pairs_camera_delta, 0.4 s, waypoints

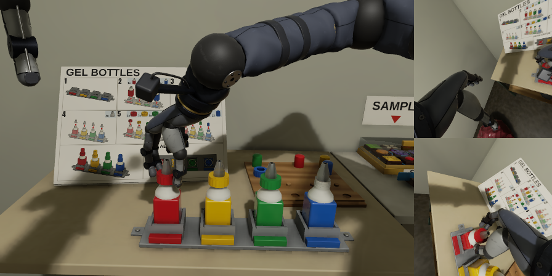R -70 61 552, -1 95 31, -69 -23 69, 43, tips 15 18 124, 24 76 125, 6 76 125, -10 40 63, -21 39 58. L -180 -64 278, -2 95 31, 75 22 -62, 96, tips 15 12 123, 21 -106 124, 4 -106 125, -13 -107 122, -28 -104 102. Base. Camera 351, 2 -95 -31

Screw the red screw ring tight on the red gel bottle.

R: position x=+0 y=-1 z=+0 rotation rx=+0.2 ry=-41.7 rz=-13.3 thumb thumb_x=-1 thumb_y=+0 thumb_z=+0 index index_x=+0 index_y=-1 index_z=+0 middle middle_x=+0 middle_y=+0 middle_z=+0 ring ring_x=+0 ring_y=+0 ring_z=+2 little little_x=+0 little_y=+1 little_z=+1 | L: position x=+0 y=+0 z=+0 rotation rx=+0.0 ry=+0.0 rz=+0.1 | base forward=+0 left=+0 turn_left=+0.0
